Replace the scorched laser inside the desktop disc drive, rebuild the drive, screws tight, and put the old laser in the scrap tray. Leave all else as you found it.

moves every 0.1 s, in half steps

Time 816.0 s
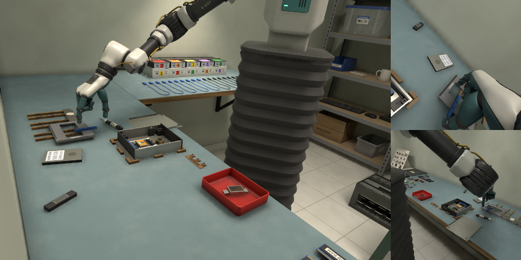C523 R422588468499600498430498429053t515501624i515593626m506543575r491540566l479539560e481517552

R460496519500544503500
R485498506
R500498500502504501500
hold
hold
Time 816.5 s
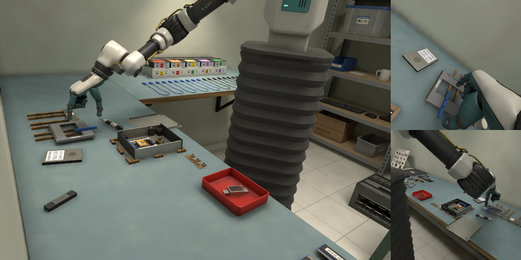C523 R416588470498600499417498444053t515501624i515593626m506543575r491540566l479539560e482519550

R502534501500498500500
R503568500500496500500
R504560498
R502530497
R503508500
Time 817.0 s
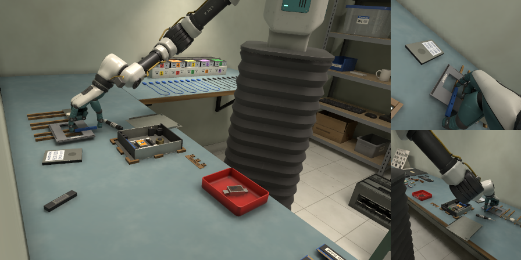C523 R416599470498600499418498443053t515501624i515593626m506543575r491540566l479539560e487527544

hold
hold
hold
R500496500
R498494499
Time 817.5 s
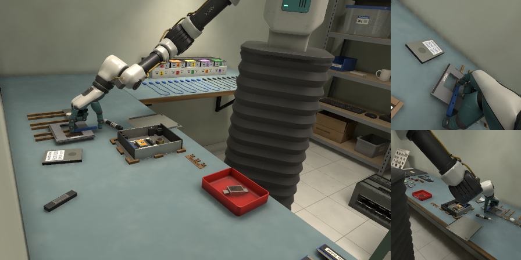C523 R416599470498600499418498443053t515501624i515593626m506543575r491540566l479539560e488528544

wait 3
Rt500506500i500496500
hold
Rt500505500
Rt500501500i500501500
Rt500505500i500496500m500500499
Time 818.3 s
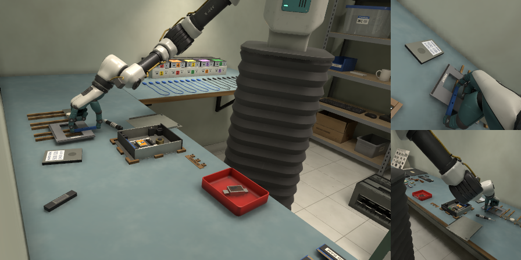C523 R416599470498600499418498443047t515505624i515590626m506543575r491540566l479539560e488527544

Rt501509500i501491500m500500497r500500498l500500498
Rt501512500i501488500r500500497
Rm500500497l501500497
Rt500514500i500488500m500500497r500500497
Rt500513500m500500497r500500497l501500498
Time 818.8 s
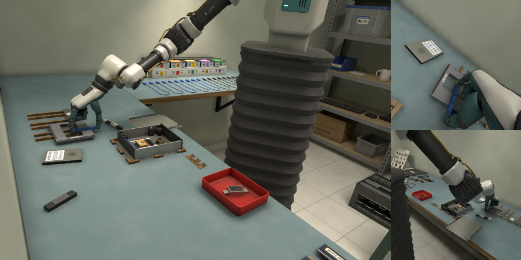C523 R416599470498600499418498443045t515507624i515589625m507544570r491540563l479540557e488527544

Rm500500497l500500498
Rm500500497r499500497l500500498
hold
R503494500m500500497r500501497l500500498
R503488500
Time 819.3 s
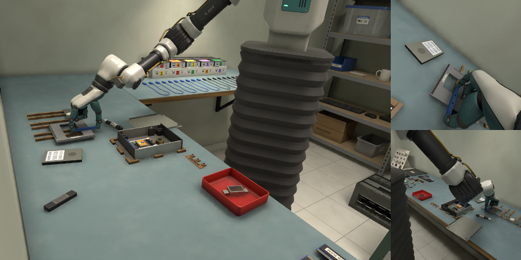C523 R416599470498600498418498443045t515507624i515589625m507544565r490540558l479540553e488527544

R503478500
R503466500m500501498r499501499l500501499
R503454500
R502446501
R502456501r500501499l500501499
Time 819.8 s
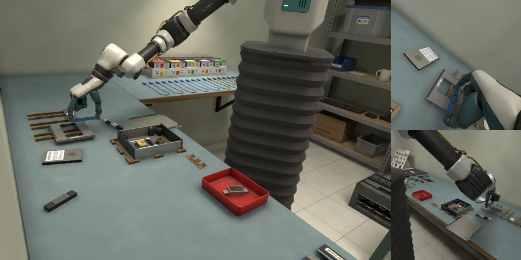C523 R416589470498600498418497443045t515507624i515589625m507545563r490541557l478541552e483521549

R501478498
R502492497
Rr500502499
hold
R522498497500484500500
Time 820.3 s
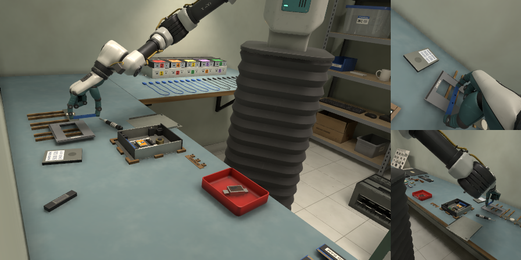C523 R417587470498600498419498442045t515507624i515589625m507545563r490543556l478542551e482519550

R560500489500456500500
R589500484501434498500
R596498481501426498500
R597498480498424499500
R597500480498424499500
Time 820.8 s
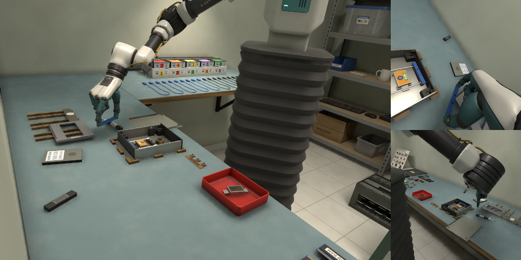C523 R439588466499600498466498406045t515507624i515589625m507545563r490543555l478542551e479512557

R597500480500424497500
R597498480501426498500
R599498478500424500500
R599500478500424497500
R592506481500428497500
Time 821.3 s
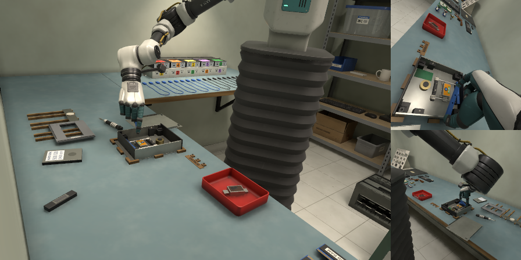C523 R464589461501600499532498405045t515507624i515589625m507545563r490543555l478542551e479513555

R583518482500436497500
R562520485500454497500
R532508492501478498500
R508500499500494500500
hold
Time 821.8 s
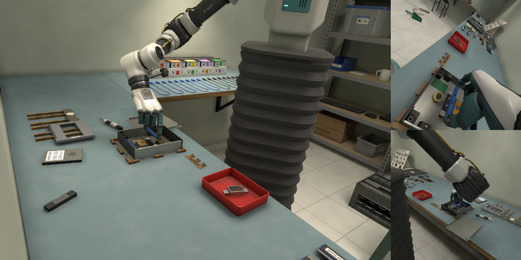C523 R474593459502600499556498417045t515507624i515589625m507545563r490543555l478542551e485523549

R500498500
R500504497
R499514494501500498500
R500520497
R501518498
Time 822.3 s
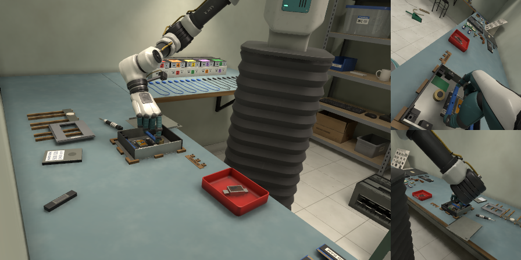C523 R473596458503600499556498417045t515507624i515589625m507545563r490543555l478542551e487526547

R501512498
hold
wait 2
R503498500
hold
R503500500
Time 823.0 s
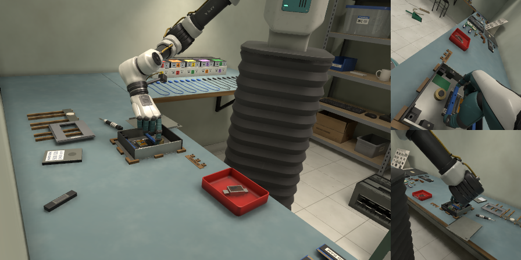C523 R473597458503600499556498417045t515507624i515589625m507545563r490543555l478542551e488527547

R503502500
R503500500
hold
hold
R501500498
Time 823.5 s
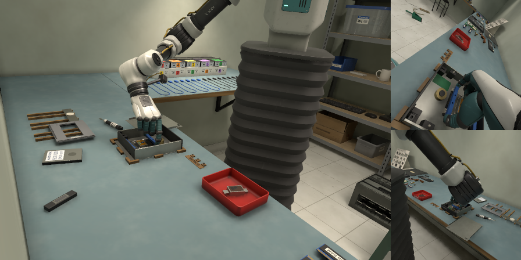C523 R474598458503600499556498417045t515507624i515589625m507545563r490543555l478542551e488527546

R500504500
hold
hold
R501498498t499512499i501487500
hold
Rt499517499i501483500r500500501
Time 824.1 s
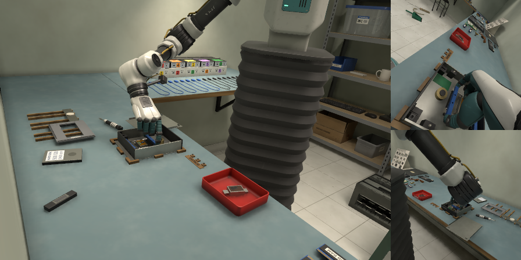C523 R474599458503600499556498417045t515507624i515589625m507545563r490543556l478542551e489528546

Rt501530496i503470497m500500501r500499502l501500501
Rt502541492i504459492r500499501
Rt503542491i504458491
Rm500500499l500500499
Rr500501499
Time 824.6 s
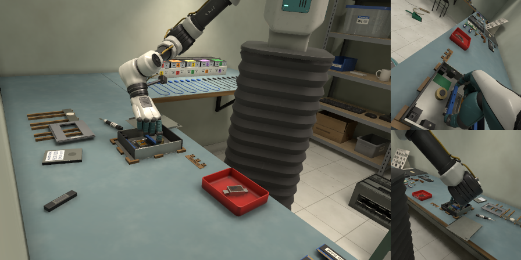C523 R473599458503600499556498417044t514508624i518588626m507545563r490543557l478541551e489528546

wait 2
R503502500
R503504500t505542491
R501506498
R501508498
R503510500
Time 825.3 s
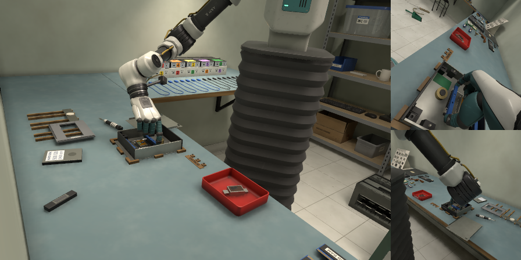C523 R473599458503600499556498417044t514508624i518588626m507545563r490543556l478541551e489528546

R502512501t506542490i501458491
hold
hold
hold
R501504498
R501498498
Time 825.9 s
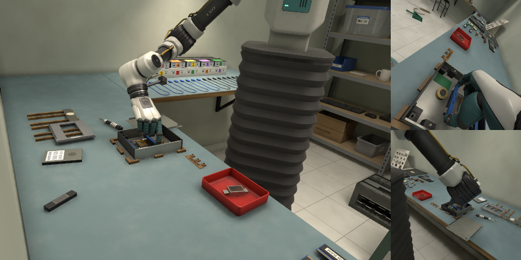C523 R473599458503600499557498418044t515508624i516588626m507545563r490543556l478541551e489528545

hold
hold
R501498498500500500500
hold
R501498498
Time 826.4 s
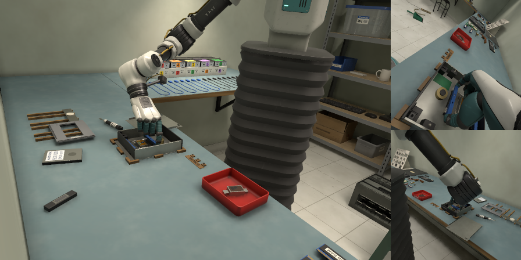C523 R473599458503600499557498418044t515508624i516588626m507545563r490543556l478541551e489528546

hold
R501498498500500500500
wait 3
Rt506540491i503460492
Rt503520498i500480499
Rt500499500i500501500
Rt500498500i500502500
Rt500496500i500504500
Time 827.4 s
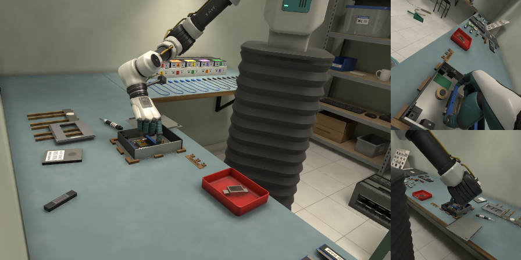C523 R473599458503600499558498418047t515505624i516590626m507545563r490543556l478541551e489528545

Rt500491500i499507500m500499503r500498502l500499501
Rt500493500m500499507r500499503l500499503
Rt500498500i499500500m500498507r500498507l501497504
Rt500502500i500496500m500500506l501499505
Rm500500505r500500504
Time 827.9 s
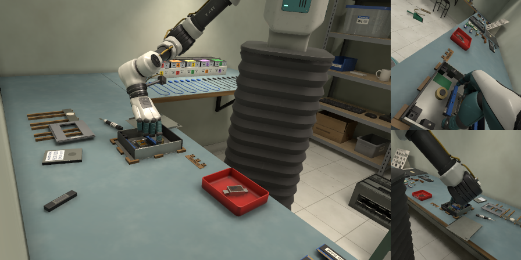C523 R473599458503600499557498418054t515499624i515594626m507543570r490541562l479539555e489528546

Ri500499500r500500502l500500503
Rr500500502
Rl500500502
Rr500499501
Rr500499501
hold
R503492500
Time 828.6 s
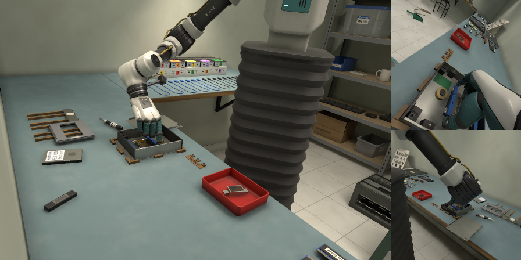C523 R473599458503600499557498418053t515500624i515593626m507543574r490540566l478539559e489528546

R503486500500502500500
R500476500
R500464500
R503456500
R503454500
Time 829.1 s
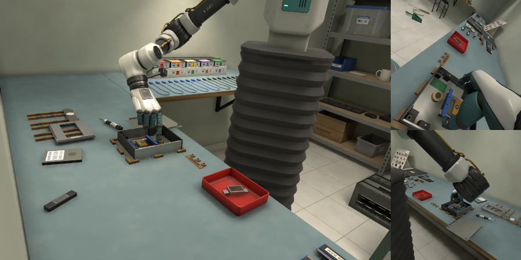C523 R473591458503600499557497418053t515500624i515593626m507543574r490540566l479539559e485523548

R503466500
R503484500
R501494498
hold
hold
hold
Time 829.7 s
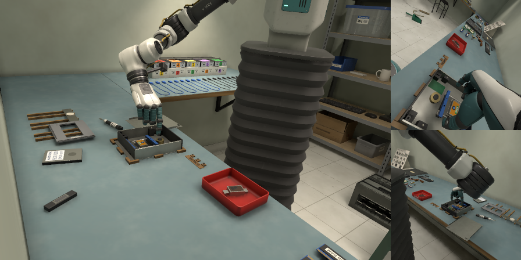C523 R473588458503600499557497418053t515500624i515593626m507543574r490540566l479539559e482520550

hold
Rt500499500i501502500m499500506
Rt500495500i504507500m499503523
Rt500490499i506510499m498525543
Rt500490499i507510499m500558543
Rt500493499m500558525
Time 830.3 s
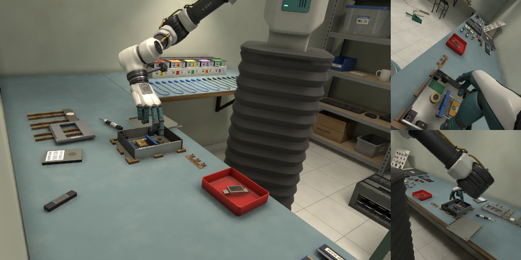C523 R473588458503600499557497418089t515490623i522604625m504582625r490540566l479539559e482520550

Rm502534505
Rm501514499
Rm501505500
R494494501500506500500t500506501i500490501m501491500
R463486502496524502500t500511501i500484501m500488500
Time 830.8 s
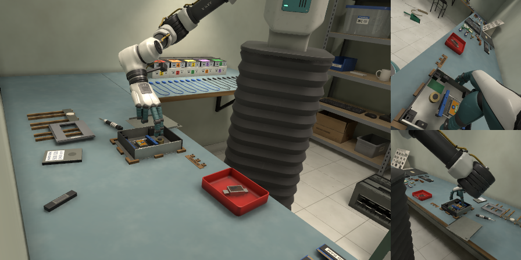C523 R472588458503600498553497416093t515492624i523599625m507599625r490540566l479539559e482519550

R429482506493544502500t500515501i500486501m500488500
R404486509492556504500t500512500i500488500m500488500
R394494508490564503500t500512500i500488500m500488500
R394498508489566504500t500513500i500489500m500488500
R393498507489566504500t500512500i500488500m500488500
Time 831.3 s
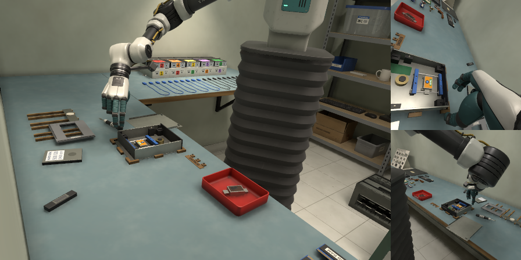C523 R445586460497599490503490401052t515513625i524578626m506581625r490540566l479539559e475507555

R393496507489566504500t500511500i500495500m500489500
R393498507489566504500t500508500i500495500m500495500
R395498507489566504500t500502500i500497500m500497500
R394498506488568506500t500499500i500499500m500499500
R394500506489568507500t500504499i500497499m500496499r500500499
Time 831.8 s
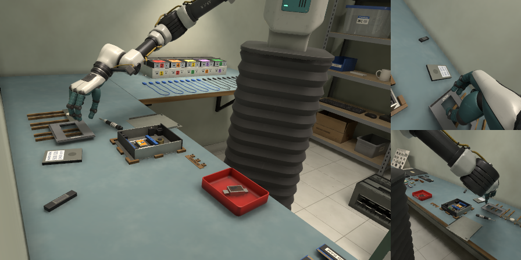C523 R416585462487598484447480418037t515520624i523572626m506572625r490540566l479539559e480516552

R395504507491566505500t500501500i500499500m500499500r499500500
R405512504492560504500t500505499i500497499m500498499r500500499
R424520503493548502500t500500501i500501500m500501500r500500501
R462516500498528503500
R490506500m500501501
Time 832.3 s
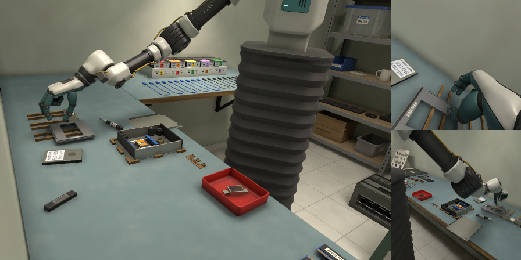C523 R397589463479597486420475446034t515523625i523571625m506571625r490540566l478539559e485526535

Rt500499500
hold
hold
R504502498
R503534500
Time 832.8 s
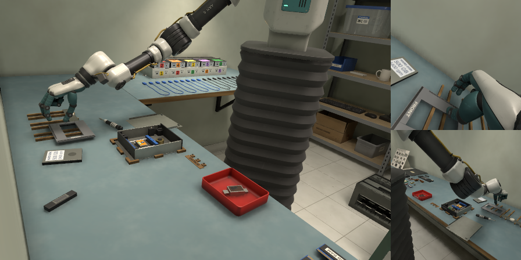C523 R397590463479597486420474446035t515522625i523571625m506571625r490540566l478539559e485527535

R504564501
R507556501
R506528499
R503506500
R506502502500502500500
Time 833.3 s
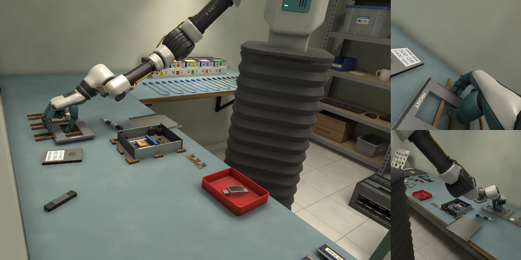C523 R397600464479597486420474446034t515522625i523571625m506571625r490540566l478539559e488530526

Rt500501500
Rt501500500
R503500500t501505500i500496500m500495500
hold
Ri500496500m500494500
